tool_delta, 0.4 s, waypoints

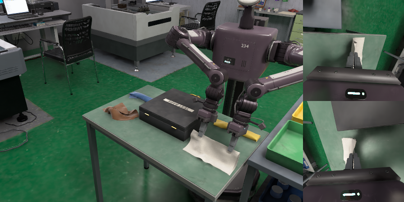R 245 722 989, -24 93 -26, 63 35 69, 2. L 358 723 883, -25 93 -26, -63 -36 -69, 2. Base. Camera 797, 1 48 88, 100 -1 0

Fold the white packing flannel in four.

R501534509513500500499 L500465508487500500499 B500500500
